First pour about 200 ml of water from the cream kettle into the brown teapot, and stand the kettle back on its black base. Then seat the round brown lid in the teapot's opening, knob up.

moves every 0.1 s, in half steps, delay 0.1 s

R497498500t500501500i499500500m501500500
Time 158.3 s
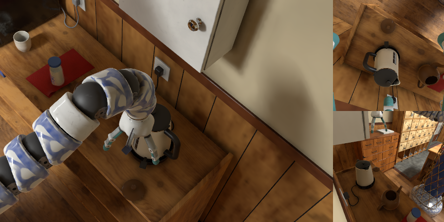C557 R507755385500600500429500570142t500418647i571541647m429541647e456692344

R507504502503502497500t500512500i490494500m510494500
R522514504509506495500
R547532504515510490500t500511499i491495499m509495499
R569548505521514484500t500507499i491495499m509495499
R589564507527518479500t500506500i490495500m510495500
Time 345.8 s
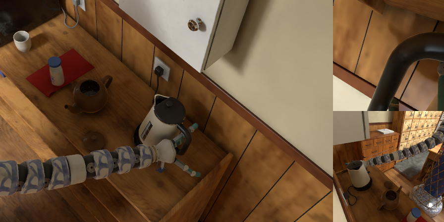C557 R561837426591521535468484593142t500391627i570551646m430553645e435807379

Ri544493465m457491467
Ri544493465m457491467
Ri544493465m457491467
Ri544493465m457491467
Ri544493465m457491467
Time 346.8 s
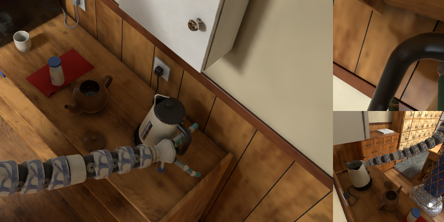C557 R561837426591521535468484593142t500391627i570551646m430553645e435808379

Ri544493465m458491467
Ri544493465m458491467
Ri544493465m458491467
Ri543493465m458491467
Ri543493465m458491467
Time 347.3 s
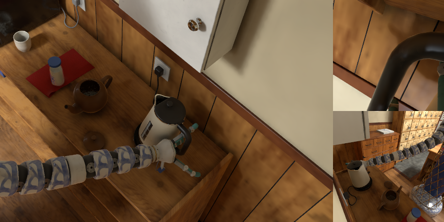C557 R561837426592521534469484594142t500391627i570550646m430553645e435808379

Ri544493465m458491467
Ri544493465m458491467
Ri544494465m458492467
Ri544494465m458492467
Ri544494465m458492467
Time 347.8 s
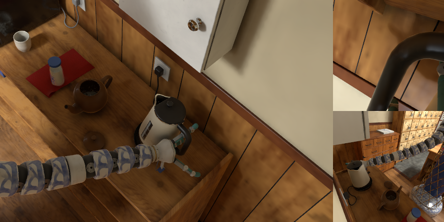C557 R561837426592521534469484594142t500391627i570550646m430552645e435808379

Ri544494465m458492467
Ri544494465m458492467
Ri544494465m458492467
Ri543494465m458492467
Ri543494465m458492467
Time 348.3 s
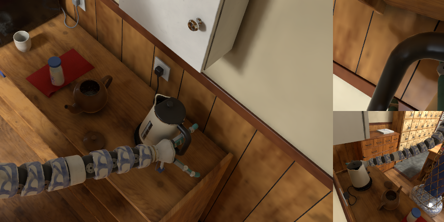C557 R561837426592520534469484594142t500391627i570550646m430552646e435809379

R500500500i543494465m458492467
Ri543494465m457492467
Ri542496465m458491468
Ri542496465m458491468
Ri542496465m458491468
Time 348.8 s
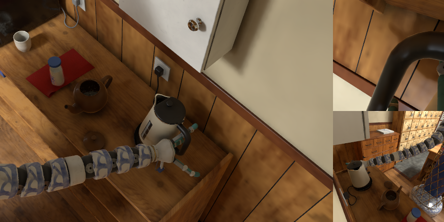C557 R561837426592520534469484594142t500391627i571549646m431551646e435810378

Ri542496465m458491468
Ri542496465m458491468
Ri542496465m458492468
Ri542496465m458492468
Ri542496465m458492468
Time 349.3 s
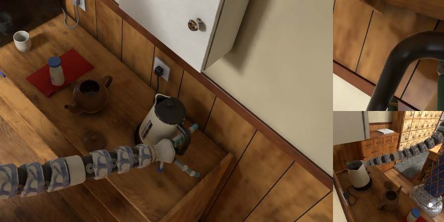C557 R561837426592520534469484594142t500391627i571549646m431551646e435810378

Ri542496465m458492468
Ri542496465m458492468
Ri542496465m458492468
Ri542496465m458492468
Ri542496465m458492468
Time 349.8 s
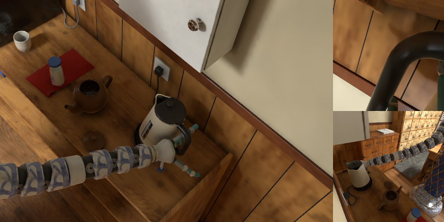C557 R561837426592520534469484594142t500391627i571549646m431550646e435809379

Ri542496465m458492468
Ri542496465m458492468
Ri542496465m458492468
Ri542496465m458492468
Ri542496465m458492468
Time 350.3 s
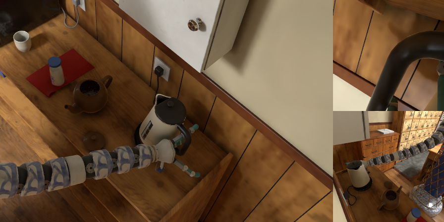C557 R561837426592521534469483594142t500391627i571549646m431550646e435809379

Ri542496465m458492468
Ri542496465m458492468
Ri542496465m458492468
Ri542496465m458492468
Ri542496465m458492468
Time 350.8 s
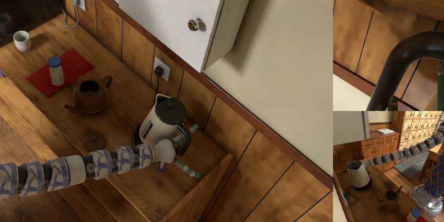C557 R561837426592521534469483594142t500391627i571549646m431550647e435809379

Ri542496465m458492468
Ri542496465m458492468
Ri542496465m458492468
Ri542496465m458492468
Ri542496465m458492468
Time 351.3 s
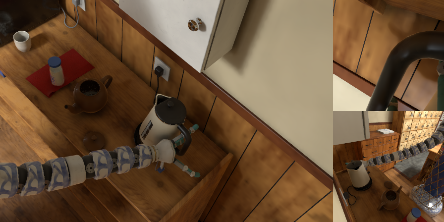C557 R561837426592521534469484594142t500391627i571549646m431550647e435809379

Ri542496465m458492468
Ri542496465m458492468
Ri542496465m458492468
Ri542496465m458492468
Ri542496465m458492468
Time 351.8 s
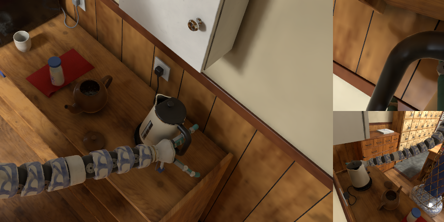C557 R561837426592520534469484594142t500391627i571549646m431550647e435809379

Ri542496465m458492468
Ri542496465m458492468
Ri543495465m458492468
Ri542496465m458492468
Ri542496465m458492468
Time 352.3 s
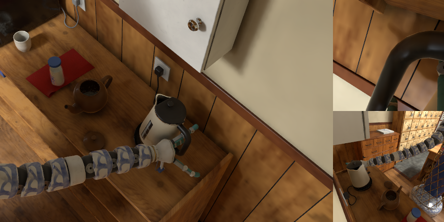C557 R561837426592520534469484594142t500391627i571548646m431550647e435810378

Ri543495464m458493467
Ri542496465m458493468
Ri542497465m458493468
Ri543495464m458493467
Ri542497465m458493468
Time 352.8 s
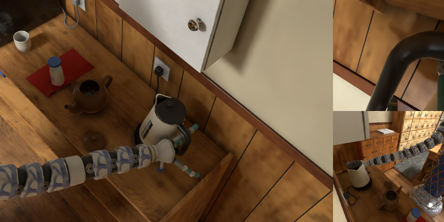C557 R561837426592520533469484594142t500391627i571548646m431550647e435810378

Ri543496464m458493467
Ri542497465m458493468
Ri542497465m458493468
Ri542496465m458493468
Ri542497465m458493468
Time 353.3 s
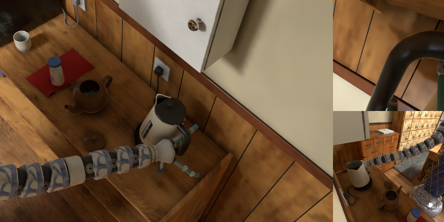C557 R561837426592520533469484594142t500391627i571548646m431550647e435810378

Ri542497465m458493468
Ri542497465m458493468
Ri542497465m458493468
Ri542497465m458493468
Ri542497465m458493468
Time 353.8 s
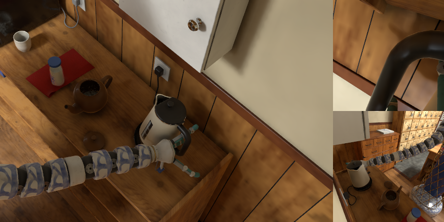C557 R561837426592520533469484594142t500391627i571548646m431550647e435810378

Ri542497465m458493468
Ri542497465m458493468
Ri542497465m458493468
Ri542497465m458493468
Ri542497464m458493467
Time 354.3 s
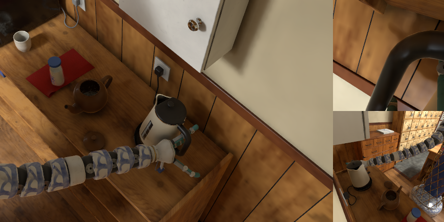C557 R561837426592520534469484594142t500391627i571548647m431549647e435809378

Ri542497464m458493467
Ri542497464m458493467
Ri542497464m458493467
Ri542497464m458493467
Ri542497464m458493467
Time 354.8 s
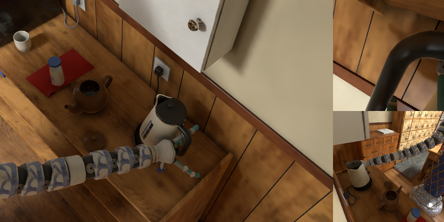C557 R561837426592521534469483594142t500391627i570548647m431549647e435809379

Ri542497464m458493467
Ri542497464m458493467
Ri543497464m458494467
Ri543497464m458494467
Ri543497464m458494467
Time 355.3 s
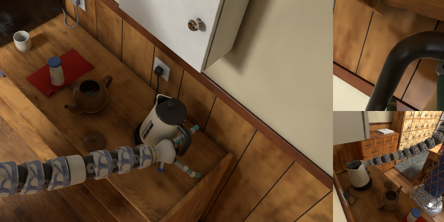C557 R561837426592521534469483594142t500391627i570548647m430548647e435808379

Ri543497464m458494467
Ri543497464m458494467
Ri543497464m458494467
Ri543497464m458494467
Ri543497464m458494467
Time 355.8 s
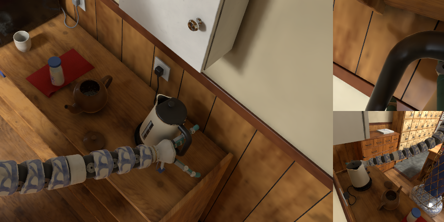C557 R561837426591521535469483593142t500391627i570547647m430548647e436807380

Ri543497464m458494467
Ri543497464m458494467
Ri543497464m458494467
Ri543497464m458494467
Ri543497464m458494467
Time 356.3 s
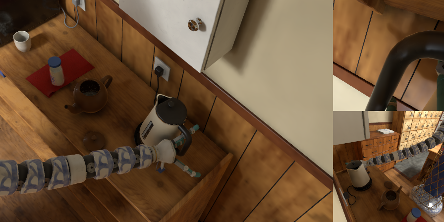C557 R561837426591521535469483593142t500391627i570547647m430548647e436807380

Ri543497464m458494467
Ri543497464m458494467
Ri543497464m458494467
Ri543497464m458494467
Ri543497464m458494467
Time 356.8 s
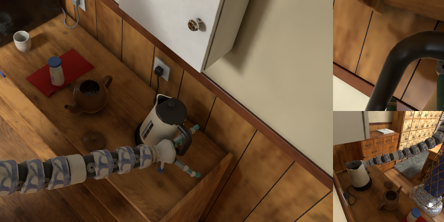C557 R561837426591521535468483593142t500391627i570547647m430548647e436807380

Ri543497464m458494467
Ri543497464m458494467
Ri543497464m458494467
Ri543497464m458494467
Ri543497464m458494467
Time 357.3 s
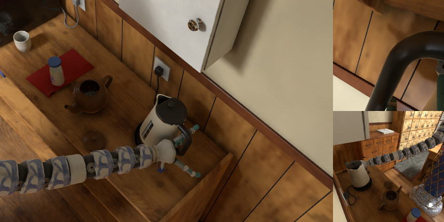C557 R561837426591521535468483593142t500391627i570547647m430548647e436807380

Ri543497464m458494467
Ri543497464m458494467
Ri543497464m458494467
Ri543497464m458494467
Ri543497464m458494467
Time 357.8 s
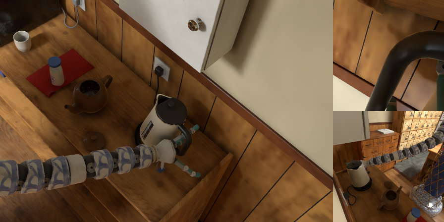C557 R561837426591521535468483593142t500391627i570547647m430548647e436807380

Ri543497464m458494467
Ri543497464m458494467
Ri543497464m458494467
Ri543497464m458494467
Ri543497464m458494467
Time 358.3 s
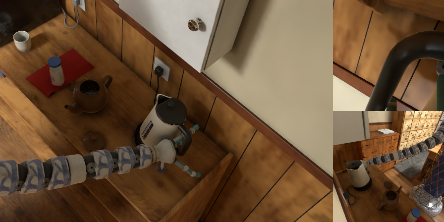C557 R561837426591521535468483593142t500391627i570547647m430548647e436807380

R497500503499502499500i543497464m458494467
R498498504499498496500i543497464m458494467
R498498504499496496500i543497464m459494467
R498496507499496493500i543497464m459495467
R497496508499496493500i543498464m459495467
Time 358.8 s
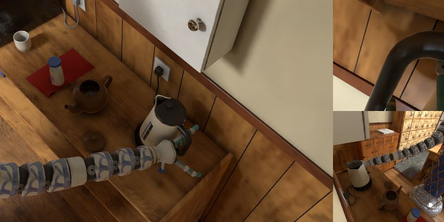C557 R561837427591519538465484592142t500391627i569547647m429546647e436809378

R497494505499498493500i544498464m460496467
R497492505499496493500i544497464m460496467
R495490507500496492500i545497463m460497467
R495490507500496492500i544498464m461498467
R494490502502498490500i544498463m462500467
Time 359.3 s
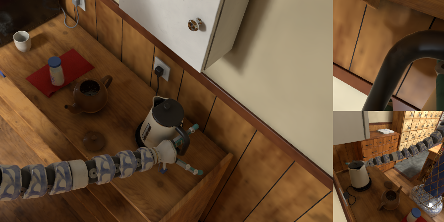C557 R562837429589516542460485591142t500391627i570545648m423539646e438811376

R494490500502496490500i543499463m465502467
R496490498502496490500i542500463m467504468
R494490500502494490500i542501463m469505469
R493492498502494487500i541502463m470507469
R490492495505494488500i541501463m471508470
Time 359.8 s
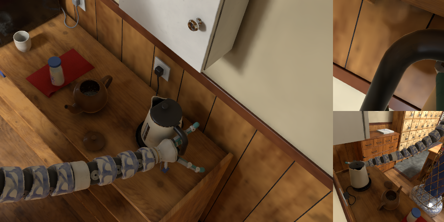C557 R562836431588514545456488589142t500391627i573542647m419536645e439811376

R489492494508494488500i541501463m471509470
R488494492511494488500i541501463m472509470
R488494492511494488500i540501463m472510470
R488496492i540501464m472510471
Ri537503465m473510471
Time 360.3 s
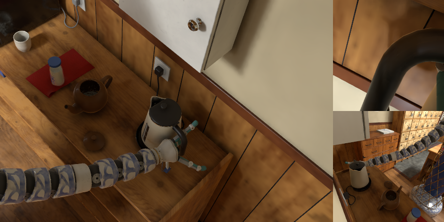C557 R562836431587510549453486587142t500391627i595535636m402540633e440812374

R488496492502498490500i520508473m488511480
Ri516511475m493511484
Ri515512476m496510486
R493500498i513513477m496509486
Ri512514478m496508487
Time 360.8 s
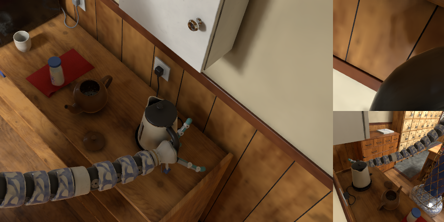C557 R561835430588506548453487587142t500391627i600535632m395551623e439814373

Ri511514479m496507488
Ri510514479m497506489
Ri510514480m497505490
R496500501i509514480m496504489
Ri509513481m497504490
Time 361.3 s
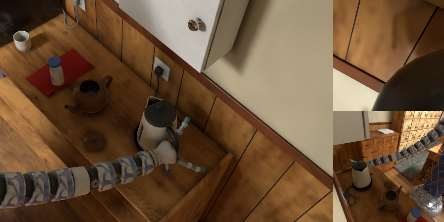C557 R561835430588506548453488587142t500391627i599543631m395557620e439815373

Ri508513481m497504490
Ri508512482m498504491
Ri507512482m498503492
Ri507511482m498502492
Ri506511483m498501492
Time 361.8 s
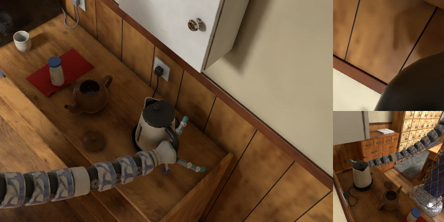C557 R561835430588506548453488587142t500391627i599549629m396561618e438815373

Ri506511483m497501492
Ri506511483m497501492
Ri506511483m497501492
Ri505511484m497501492
Ri505510484m497501492
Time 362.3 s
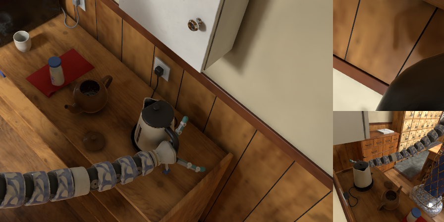C557 R561835430588506548453489587142t500391627i597554628m396561618e438815373

Ri506509484m497501492
Ri507508484m497501492
Ri507507484m498501492
Ri507506484m498501492
Ri507505484m498501492
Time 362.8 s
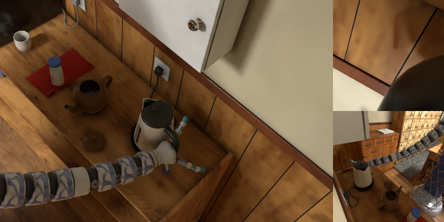C557 R561835430588506548453489587142t500391627i596559627m396561618e438815373

Ri508505485m497501492
Ri508504485m497501492
Ri508504485m497501492
Ri508504485m497501492
Ri508504485m497501492
